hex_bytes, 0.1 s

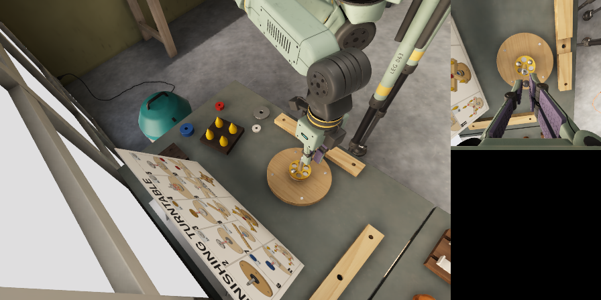R 134 522 296, -1 100 0, 84 1 54, 12. Base. Camera 661, -12 84 53, 99 14 0

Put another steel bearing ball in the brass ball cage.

7EB7FE899800800800EF0800800800
